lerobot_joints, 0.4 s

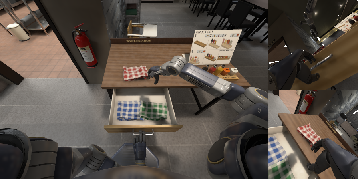R joints 46 74 -89 96 57 -60 30, 545 -129 951, 0 0 -100, 91 42 0, 46, tips 15 17 125, 24 78 125, 6 78 125, -10 40 66, -21 39 60. L joints -73 9 -47 45 -69 -112 131, 232 -52 731, 84 0 -54, -54 0 -84, 43, tips 15 -18 124, 24 -76 125, 6 -76 125, -10 -40 66, -21 -39 59. Torso joints 600. Base. Head 0 54. Camera 105 -2 1452, 58 0 -81, 0 -100 0
{"right_j1.pos": 45.6, "right_j2.pos": 73.9, "right_j3.pos": -88.5, "right_j4.pos": 96.1, "right_j5.pos": 56.6, "right_j6.pos": -59.8, "right_j7.pos": 29.5, "right_grip.pos": 48, "right_thumb_x.pos": 14.8, "right_thumb_y.pos": 16.7, "right_thumb_z.pos": 124.5, "right_index_x.pos": 23.6, "right_index_y.pos": 77.6, "right_index_z.pos": 125.3, "right_middle_x.pos": 6.3, "right_middle_y.pos": 77.6, "right_middle_z.pos": 125.3, "right_ring_x.pos": -9.6, "right_ring_y.pos": 40.5, "right_ring_z.pos": 65.9, "right_little_x.pos": -20.9, "right_little_y.pos": 38.8, "right_little_z.pos": 59.7, "left_j1.pos": -73.4, "left_j2.pos": 8.5, "left_j3.pos": -47.5, "left_j4.pos": 44.6, "left_j5.pos": -68.8, "left_j6.pos": -112.2, "left_j7.pos": 131.1, "left_grip.pos": 45, "left_thumb_x.pos": 14.7, "left_thumb_y.pos": -18.1, "left_thumb_z.pos": 124.1, "left_index_x.pos": 23.8, "left_index_y.pos": -75.7, "left_index_z.pos": 125.4, "left_middle_x.pos": 5.9, "left_middle_y.pos": -76.0, "left_middle_z.pos": 125.5, "left_ring_x.pos": -10.0, "left_ring_y.pos": -40.3, "left_ring_z.pos": 66.4, "left_little_x.pos": -21.1, "left_little_y.pos": -39.4, "left_little_z.pos": 59.4, "t1.pos": 600.4, "forward.pos": 0.0, "left.pos": 0.0, "turn_left.pos": 0.0, "pan.pos": 0.0, "tilt.pos": 54.4}

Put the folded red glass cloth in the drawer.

{"right_j1.pos": 43.5, "right_j2.pos": 73.7, "right_j3.pos": -88.0, "right_j4.pos": 92.4, "right_j5.pos": 57.8, "right_j6.pos": -58.6, "right_j7.pos": 27.0, "right_grip.pos": 57, "right_thumb_x.pos": 14.8, "right_thumb_y.pos": 12.0, "right_thumb_z.pos": 124.4, "right_index_x.pos": 23.6, "right_index_y.pos": 81.1, "right_index_z.pos": 125.2, "right_middle_x.pos": 6.3, "right_middle_y.pos": 81.7, "right_middle_z.pos": 125.2, "right_ring_x.pos": -9.6, "right_ring_y.pos": 40.5, "right_ring_z.pos": 65.9, "right_little_x.pos": -20.7, "right_little_y.pos": 38.8, "right_little_z.pos": 59.7, "left_j1.pos": -66.0, "left_j2.pos": -0.5, "left_j3.pos": -46.6, "left_j4.pos": 63.0, "left_j5.pos": -81.9, "left_j6.pos": -108.9, "left_j7.pos": 118.5, "left_grip.pos": 47, "left_thumb_x.pos": 14.8, "left_thumb_y.pos": -16.5, "left_thumb_z.pos": 124.1, "left_index_x.pos": 23.8, "left_index_y.pos": -76.9, "left_index_z.pos": 125.4, "left_middle_x.pos": 5.9, "left_middle_y.pos": -77.1, "left_middle_z.pos": 125.4, "left_ring_x.pos": -10.1, "left_ring_y.pos": -40.0, "left_ring_z.pos": 66.0, "left_little_x.pos": -20.8, "left_little_y.pos": -39.4, "left_little_z.pos": 59.6, "t1.pos": 600.4, "forward.pos": -0.1, "left.pos": 0.0, "turn_left.pos": 0.0, "pan.pos": 0.0, "tilt.pos": 54.4}
